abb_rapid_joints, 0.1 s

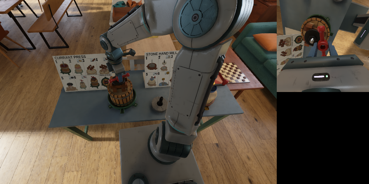R joints 19 16 52 117 -16 54 -66, 424 186 332, 1 0 -100, -95 -31 -1, 36. Torso joints 541. Base. Head -8 57. Camera -7 140 819, 54 -8 -84, -15 -99 0
MoveAbsJ [18.5,15.8,52.4,117.0,-15.7,53.8,-65.8], vmax, fine, tool0;
g_MoveTo 35.7;
Set_torso [540.7];
Set_base [0.0,0.0,0.0];
Set_head [-8.4,56.7];

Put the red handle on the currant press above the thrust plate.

MoveAbsJ [17.8,16.9,51.9,115.8,-16.6,54.3,-65.3], vmax, fine, tool0;
g_MoveTo 25.7;
Set_base [0.1,0.0,0.0];
